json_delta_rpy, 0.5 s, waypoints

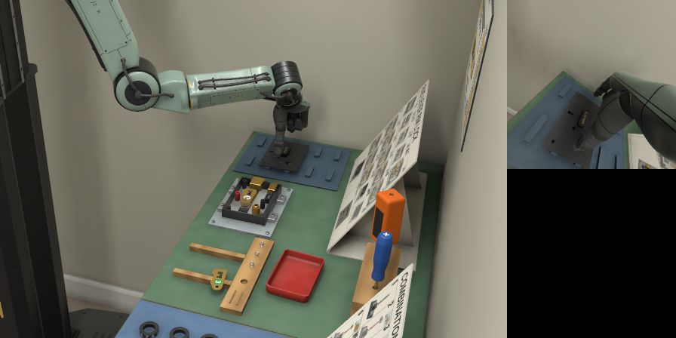R 524 303 60, 1 3 -100, 16 99 3, 75, tips 22 -6 148, 19 123 149, 8 52 90, -13 49 80. Base. Camera 631 -1249 899, -10 85 -52, 99 14 4

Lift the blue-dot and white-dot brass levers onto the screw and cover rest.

{"arm": {"position": {"x": -2.4, "y": -12.9, "z": 2.0}, "thumb": {"thumb_x": -2.0, "thumb_y": -0.3, "thumb_z": 0.0}, "index": {"index_x": 0.5, "index_y": -3.7, "index_z": 0.8}, "middle": {"middle_x": -0.7, "middle_y": 0.0, "middle_z": 0.1}, "ring": {"ring_x": 0.0, "ring_y": -0.2, "ring_z": -0.5}}}
